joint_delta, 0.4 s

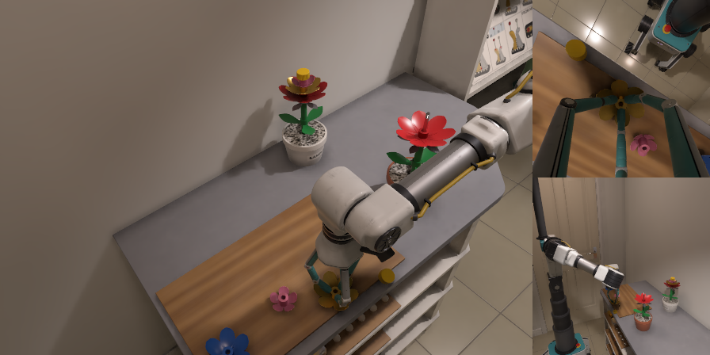R joints 63 51 -97 126 59 -79 -7, 415 -160 808, 0 0 -100, 6 100 0, 15, tips 0 -14 198, 11 6 198, -13 8 199. Torso joints 423. Base. Camera 153 191 1593, 55 -43 -71, -68 -73 -8

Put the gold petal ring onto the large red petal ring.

R569543537560589452491485t500508498i488494496m513493495
